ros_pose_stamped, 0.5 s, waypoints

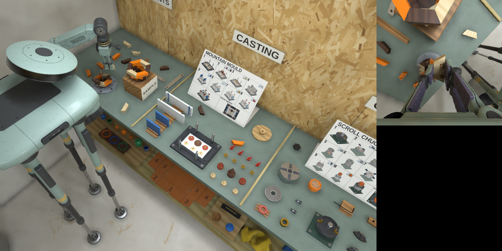R 505 131 218, 0 0 -100, -81 -59 0, 23. Base. Camera -208 -934 1318, 49 33 -81, 62 -78 5
pose: {position: {x: 0.5054, y: 0.1310, z: 0.2178}, orientation: {x: 0.892, y: -0.451, z: 0.001, w: 0.002}}
gripper: {position: 0.0227}
base: {forward: 0.0000, left: 0.0000, turn_left: 0.000}

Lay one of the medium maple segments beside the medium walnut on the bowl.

pose: {position: {x: 0.4728, y: 0.1862, z: 0.1432}, orientation: {x: 0.966, y: -0.260, z: 0.002, w: 0.000}}
gripper: {position: 0.0133}
base: {forward: 0.0000, left: -0.0001, turn_left: 0.000}
